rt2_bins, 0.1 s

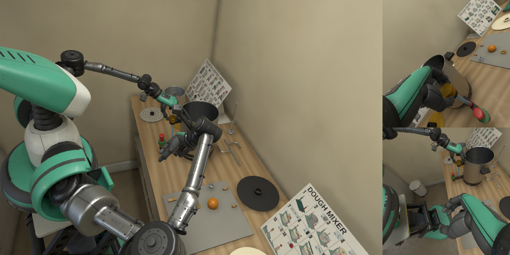R 307 -170 412, -68 17 -71, 58 72 -38, 29, tips 15 25 124, 24 69 125, 6 69 125, -10 40 66, -21 39 60. L 533 168 256, 12 -11 -99, -74 65 -16, 30, tips 16 -24 124, 24 -70 125, 6 -70 125, -10 -40 58, -21 -40 53. Base. Camera 34 -704 1034, 45 63 -64, 84 -54 6

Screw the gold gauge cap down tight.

0 128 128 128 128 128 128 176 128 128 128 128 128 128 128 128 128 128 128 128 128 128 128 128 128 128 128 129 104 214 128 128 128 128 128 128 128 128 128 128 127 127 128 128 128 128 128 128
